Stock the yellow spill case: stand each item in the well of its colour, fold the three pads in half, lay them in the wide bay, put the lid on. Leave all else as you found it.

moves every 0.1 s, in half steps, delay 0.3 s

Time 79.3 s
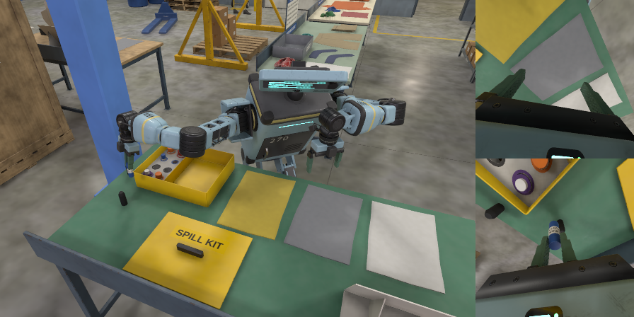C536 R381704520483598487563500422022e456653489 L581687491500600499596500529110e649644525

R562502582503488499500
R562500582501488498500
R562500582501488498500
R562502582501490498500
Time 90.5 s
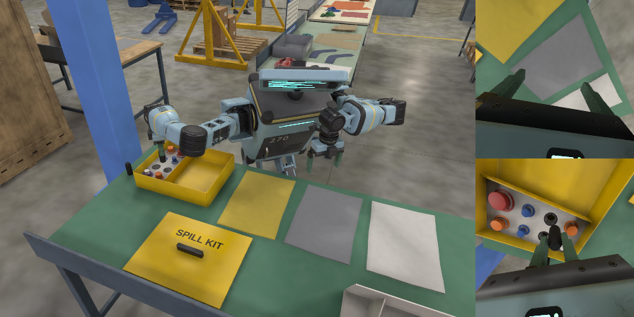C536 R409709550500600500520500402026e457652489 L581687491500600499596500529110e649644525

R500528500
hold
hold
R500500500
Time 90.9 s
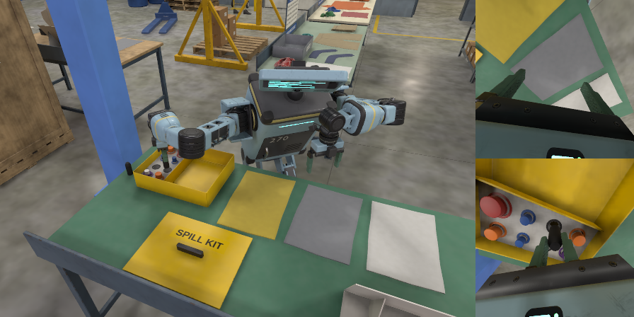C536 R411719552500600501520500402026e455654489 L581687491500600499596500529110e649644525

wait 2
R501508503
R500516504
R501520503
R499518502
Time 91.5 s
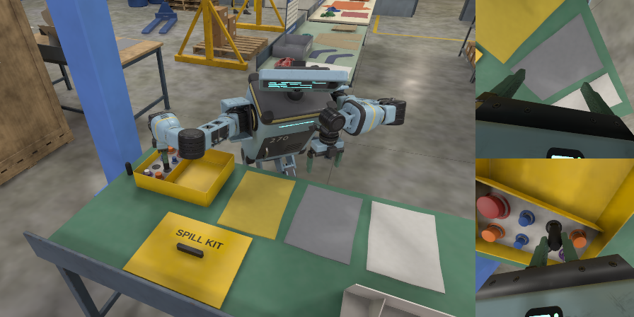C536 R411720552500600501520500402026e455655489 L581687491500600499596500529110e649644525

R500516500
R500516500
R500518500
R500522500
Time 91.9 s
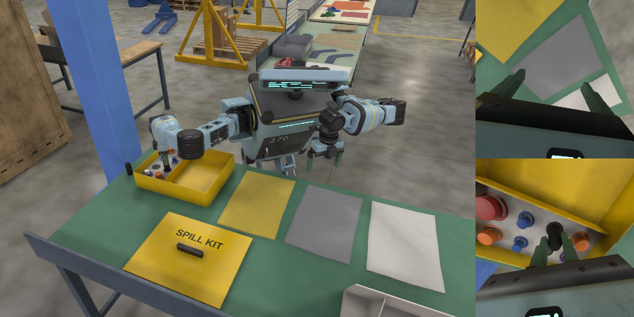C536 R411724552500600501520500402026e454656490 L581687491500600499596500529110e649644525

R500528500
R500530500
R500526500
R500522500
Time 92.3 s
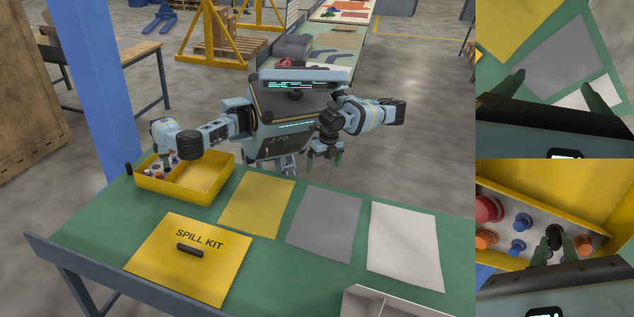C536 R411728552500600501520500402026e453657490 L581687491500600499596500529110e649644525

R500512500
R500506500
R500506500500500500500
hold
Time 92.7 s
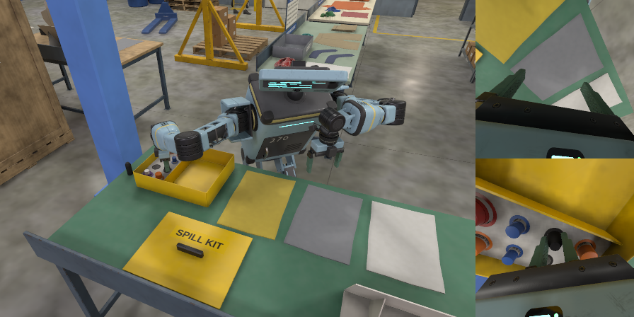C536 R411734552500600501520501402026e452658491 L581687491500600499596500529110e649644525

R500506500500500500510
R500506500500500500509
hold
hold
hold
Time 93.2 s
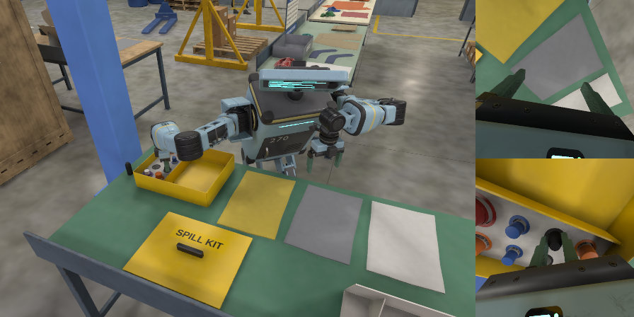C536 R411734552500600500521500402028e452658491 L581687491500600499596500529110e649644525

hold
R500488500
R500476500
R501460498
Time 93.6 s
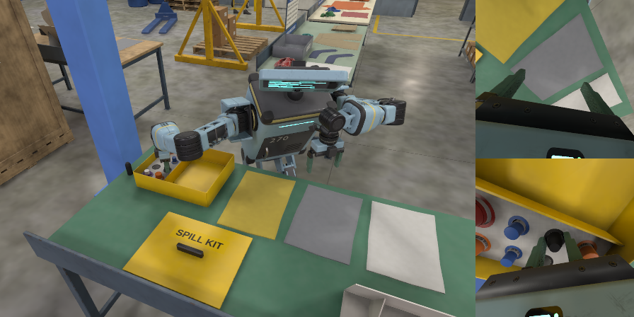C536 R411735552500600500520500402035e452658491 L581687491500600499596500529110e649644525

R498448499
R493440500
R480436502500502500503
R451450508500508500500
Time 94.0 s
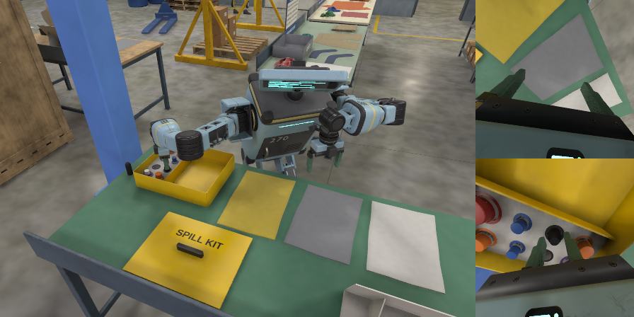C536 R411728552500600500520500402035e453657490 L581687491500600499596500529110e649644525

R422470513500516500506
R404488516500520500500
R397498515500522500504
R396500517500522500500
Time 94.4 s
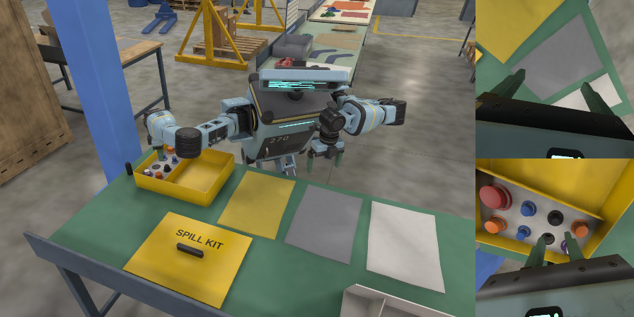C536 R406717553500600500518501402038e452655491 L581687491500600499596500529110e649644525

R397502515499522502503
R402506515499522502500
R412512514499522502500
R430524511499514502500
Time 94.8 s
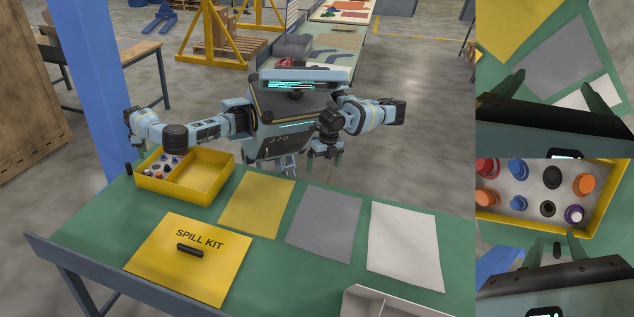C536 R381715557501600501500501400049e438658502 L581687491500600499596500529110e649644525

R449534507
R469532505
R483526501
R493514500
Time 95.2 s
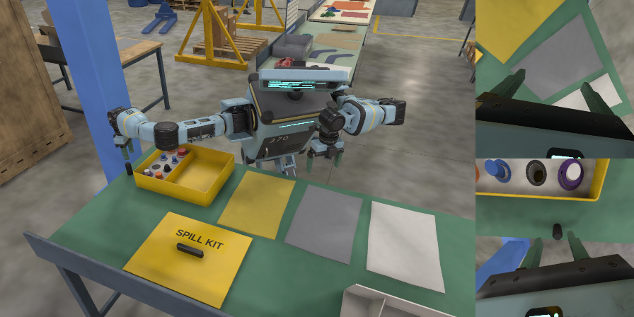C536 R364719559501600500487500401049e427661514 L581687491500600499596500529110e649644525

hold
hold
hold
R501508498
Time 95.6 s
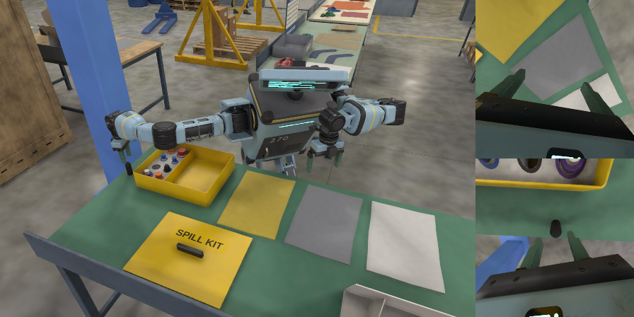C536 R361724560500600500488500401049e425663517 L581687491500600499596500529110e649644525

R499516497500500500497
R499526497
R499532497
R501532498
R501530498499500502500
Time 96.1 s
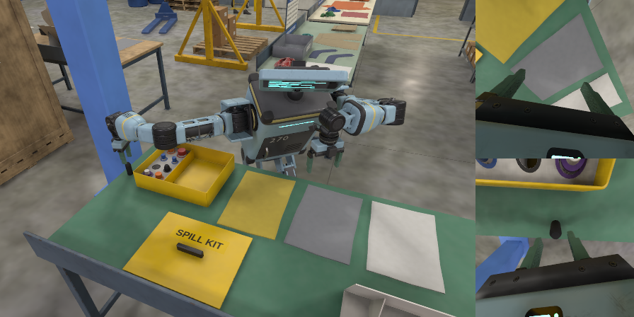C536 R361725559500600500488500401049e425663517 L581687491500600499596500529110e649644525

R500526500
R500518500
R500510500
hold
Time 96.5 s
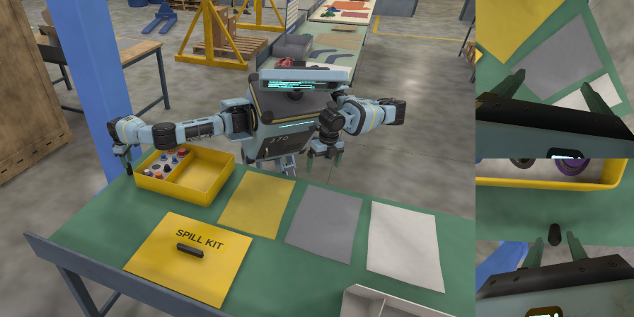C536 R361732559500600500488500401046e424664518 L581687491500600499596500529110e649644525

hold
hold
R500498500500500500495
hold
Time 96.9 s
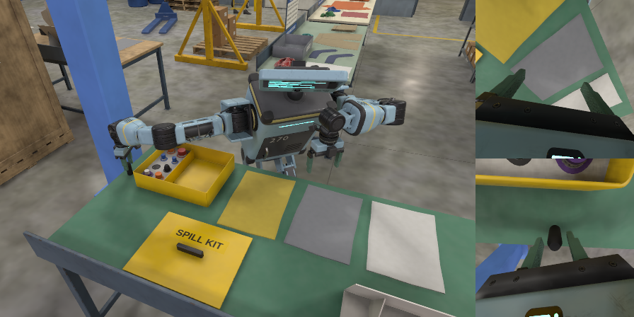C536 R361735559500600500487500401046e424664518 L581687491500600499596500529110e649644525

R500500500500500500497
hold
R500500500500500500495
hold
R500500500500500500495
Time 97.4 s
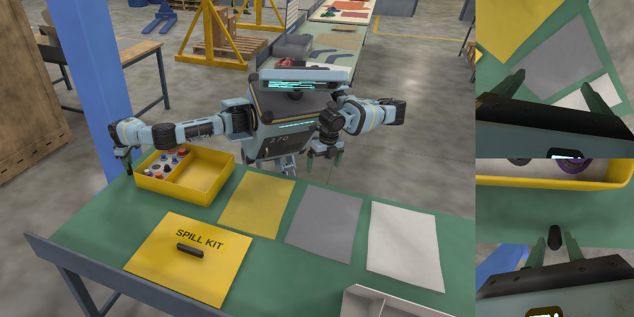C536 R361735559500600500487500401038e424664518 L581687491500600499596500529110e649644525

hold
R500500500500500500495
hold
hold
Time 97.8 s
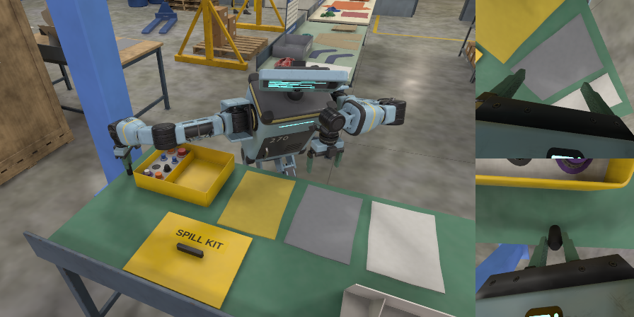C536 R361735559500600500487500401028e424664518 L581687491500600499596500529110e649644525

hold
R500494500500500500495
R498482499
R501466498500500500504
R501454498
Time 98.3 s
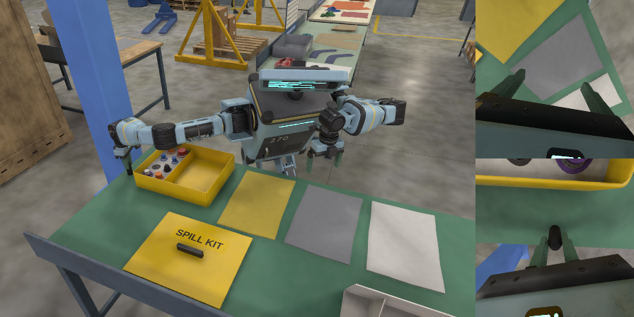C536 R361734559500600500487500401026e424664518 L581687491500600499596500529110e649644525

R503438499
R504422500
R519416500
R540416499
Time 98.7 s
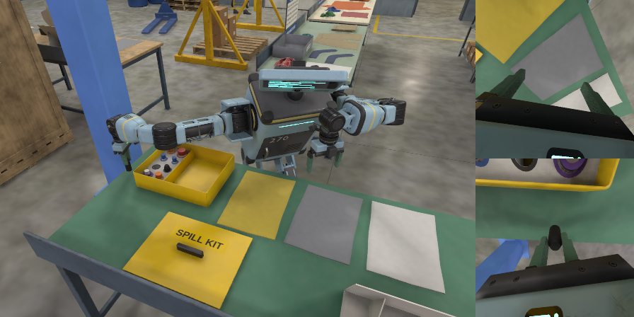C536 R361728559499600500487500401026e425663517 L581687491500600499596500529110e649644525

R565432497
R586458496
R597484498501500498500
R600500497
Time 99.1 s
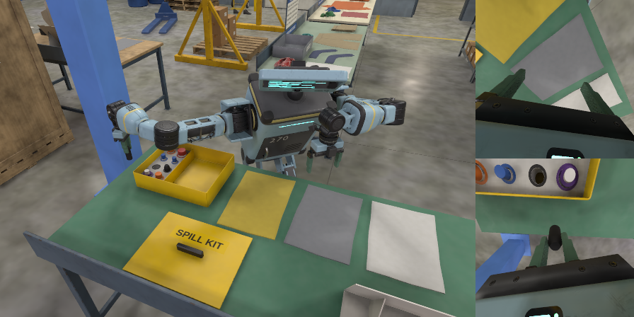C536 R367708559499600500488499401026e427661513 L581687491500600499596500529110e649644525

R587516499
R566534500
R542550500
R521558501
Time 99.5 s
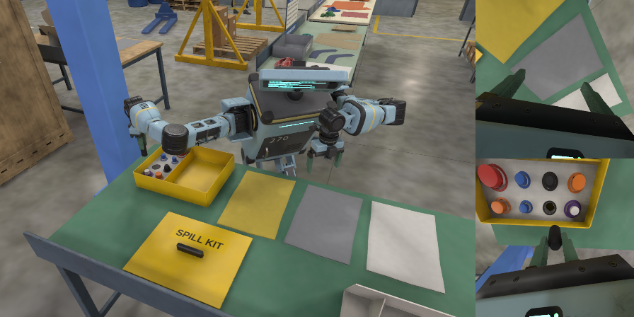C536 R387705558499600500488500401026e437658502 L581687491500600499596500529110e649644525

R509552501
R502536501
R500520500
R500508500
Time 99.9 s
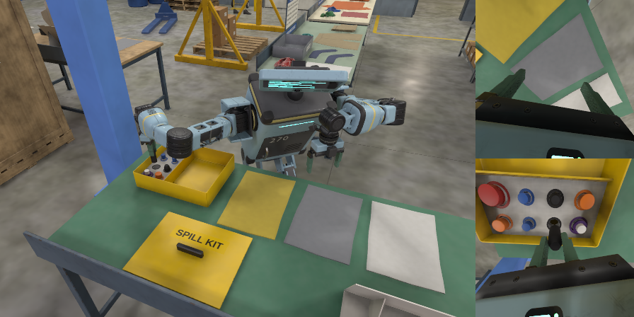C536 R395715558500600500488500401026e442659497 L581687491500600499596500529110e649644525

hold
hold
R501510503
R501518503
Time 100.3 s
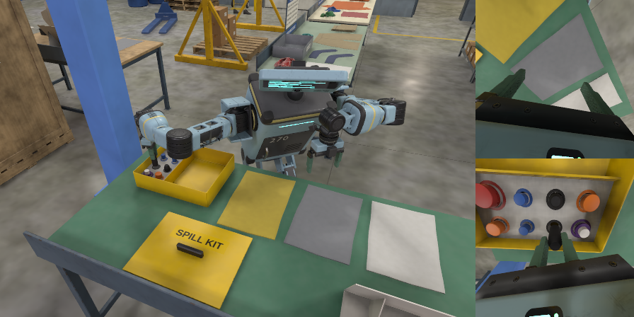C536 R395720558500600500488500401026e442660497 L581687491500600499596500529110e649644525

R501520503
R502516501
R502516501
R500516500
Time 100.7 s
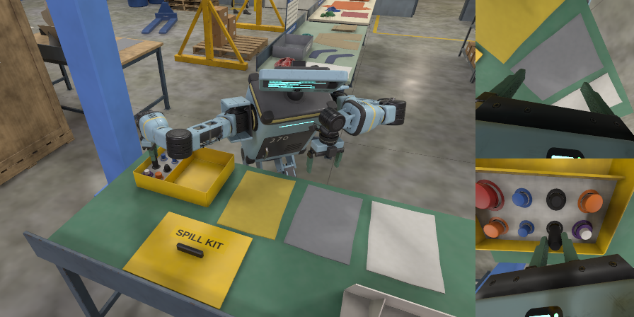C536 R396722558500600500488500401026e442660498 L581687491500600499596500529110e649644525

R500518500
R499522502
R499526502
R500528500
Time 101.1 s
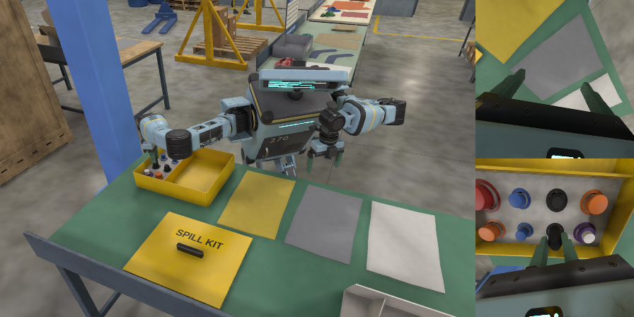C536 R396726559500600500487500401026e442661498 L581687491500600499596500529110e649644525

R498526499
R500522500
R500512500
hold
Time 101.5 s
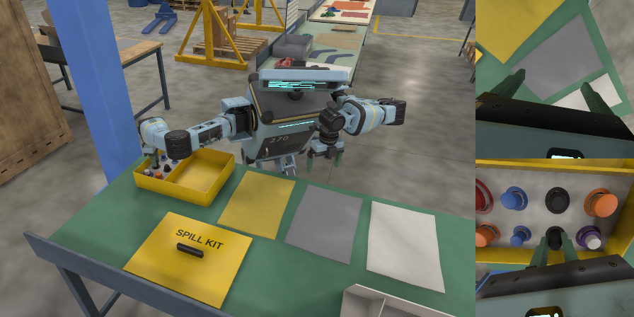C536 R396732559500600500487500401026e441662498 L581687491500600499596500529110e649644525

hold
hold
R500506500500500500510
R500506500500500500509
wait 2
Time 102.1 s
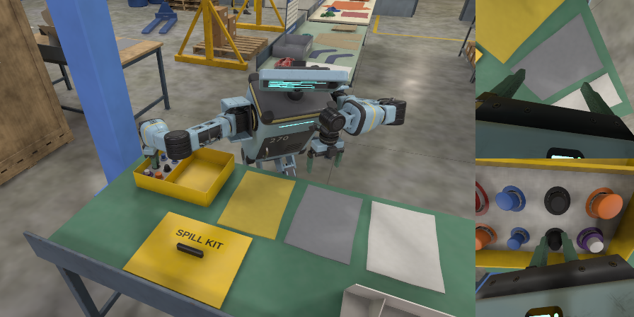C536 R396734559500600500488500401026e440662499 L581687491500600499596500529110e649644525

hold
hold
R500490500 L501500498500496500500
R500480500 L502502497500492500500
R501468498 L505504496500486500500
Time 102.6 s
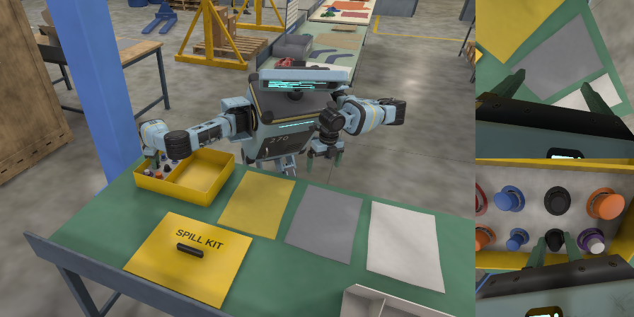C536 R396734559500600500488500401035e440662499 L581687491500600499596500529110e649644525

R501458498 L507504497500480500497
R499450497 L508504495500474500500
R497446493e507486497 L509506494500470500500
R495438485e510484495 L510506492500466500500
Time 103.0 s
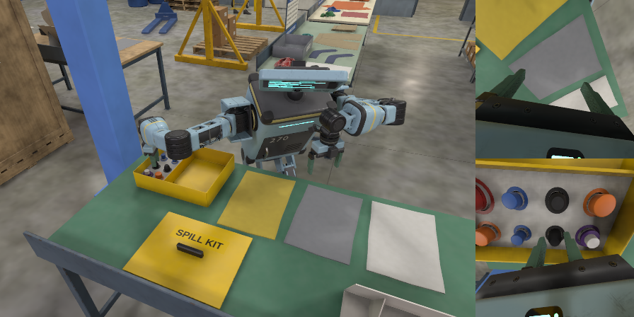C536 R396729559500600500487500401035e441661498 L582688491500600500593500537108e649644525

R494432475500498500503e515486490 L512508491500464500496
R491444457501494503500e524490484 L512508491500464500500
R488460443499490506500e531488479 L511506490500464500500
R484474434495484511500 L510506492500464500500
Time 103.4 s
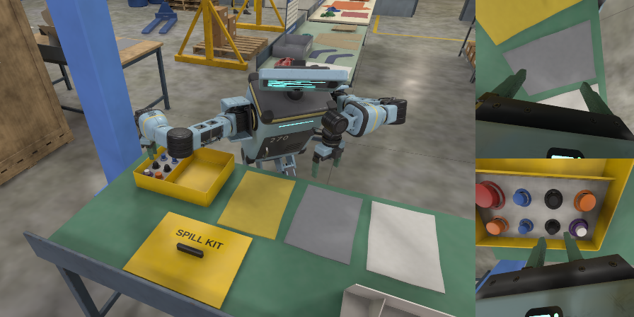C536 R395718557500600500487500401035e443659497 L583689489500600499584500555107e650644525

R482484429493478515504 L511508493500464500496
R481488419495476516500 L511506493500466500500
R481490411495476516503 L511508490500466500500
R481490409495476516500 L511508490500464500500
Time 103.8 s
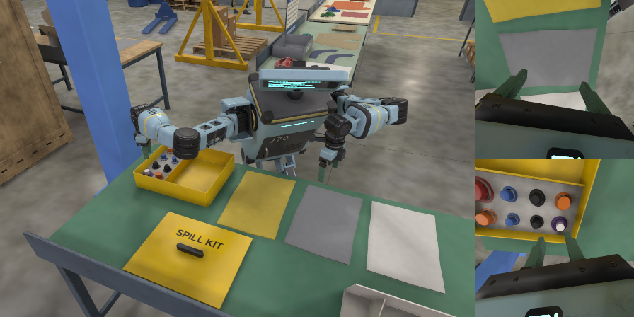C536 R392708544493600498497498400042e450656492 L586691487500600500563500578099e651644526

R481490409493478515503 L510508492500464500497
R481488409493478515500 L511506493500464500500
R482488407495476516503 L512506491500464500500
R482490407494476517500 L511506490500464500500e502494504
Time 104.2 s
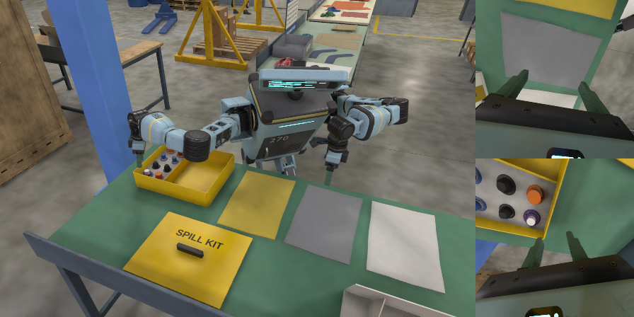C536 R388706525483598492516495401048e460655487 L589692486500600500540500592096e652644527

R482490407492476516503 L510508492500466500496e502494504
R481488409493478515500 L510506492500466500500e502494504
R481488409495478516500 L511506493500464500500
R482488407495476516500 L511506493500464500500
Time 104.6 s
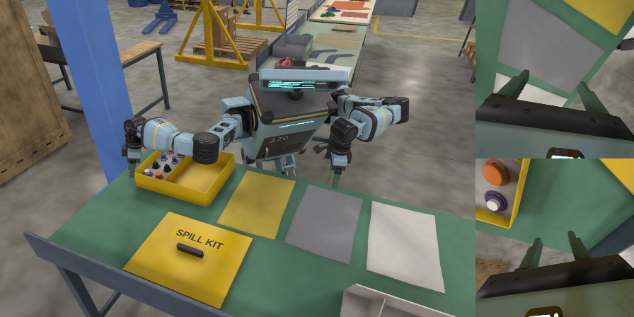C536 R385703507474596485531494405051e468656483 L591694484500600500517500599096e653643527

R483488408493476515505 L510508492500464500496
R483488408493478515500 L510508492500464500500
R482490410495478516500 L510506492500466500500
R484490415495478516500 L511506490500466500500
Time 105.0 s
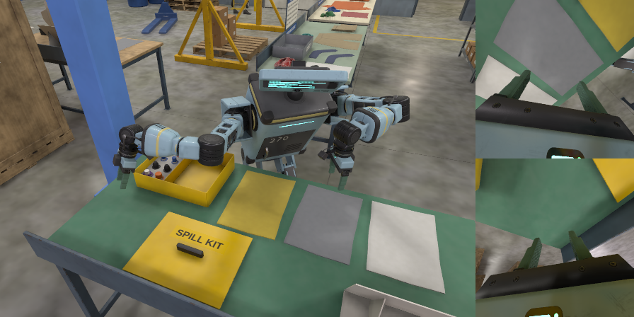C536 R380700484466591475550495414059e473656482 L593695482500600500487500599088e654642528

R486490423494480513504 L510506492500468500497
R487492436495484511500 L509506494500474500500
R491494450497488510500 L508504495500478500500
R494494464496492507500 L507504497500484500500
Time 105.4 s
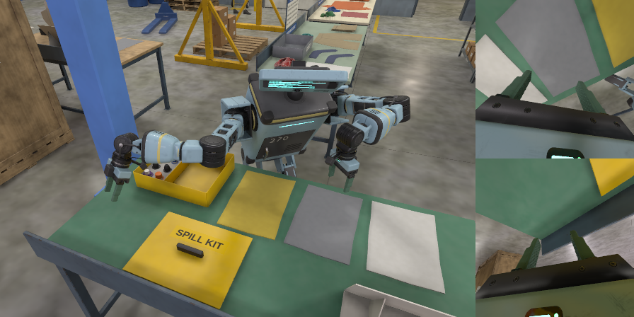C536 R377698465462586466564498423063e474658481 L596697480500600500461500592085e655643528

R496496476498494503500 L504502498500490500500
R497498489499496502500
hold
hold
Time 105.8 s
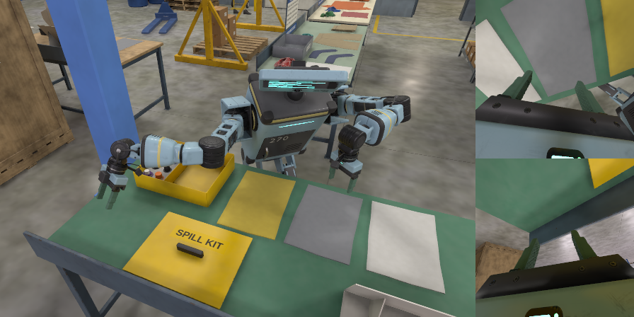C536 R375697456460583461569500428063e474659481 L597698479500600500449500586085e655643529

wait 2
R495498504503502502500
R488496512506502506500
R479492520511504509500
R471488529517506515500
